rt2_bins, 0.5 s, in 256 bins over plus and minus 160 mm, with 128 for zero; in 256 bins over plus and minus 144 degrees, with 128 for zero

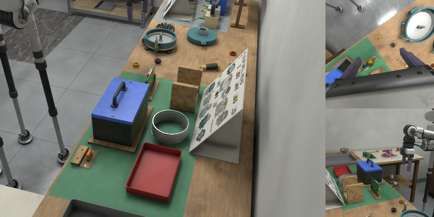R 568 424 282, 0 0 -100, 0 100 0, 110. Base. Camera 1431 -806 967, -37 67 -64, 84 53 7

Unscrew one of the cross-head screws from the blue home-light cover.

0 128 128 128 128 128 128 0 225 144 133
